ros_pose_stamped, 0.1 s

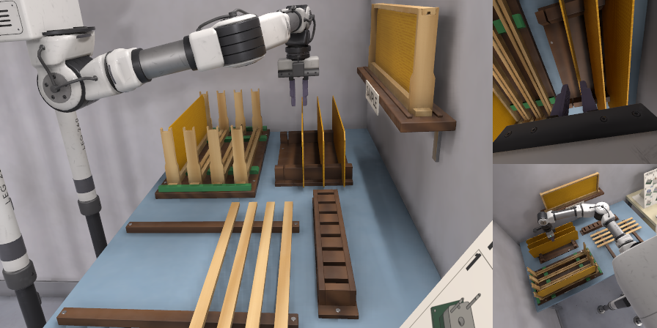R 705 350 183, -1 0 -100, 100 0 -1, 21. Base. Camera 714 -818 458, -14 92 -36, 99 12 -7
pose: {position: {x: 0.7052, y: 0.3504, z: 0.1826}, orientation: {x: -0.707, y: -0.707, z: 0.003, w: 0.001}}
gripper: {position: 0.0207}
base: {forward: 0.0000, left: 0.0000, turn_left: 0.000}

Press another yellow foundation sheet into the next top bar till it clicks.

pose: {position: {x: 0.7120, y: 0.3505, z: 0.1781}, orientation: {x: -0.707, y: -0.707, z: 0.000, w: -0.001}}
base: {forward: -0.0002, left: 0.0000, turn_left: 0.000}
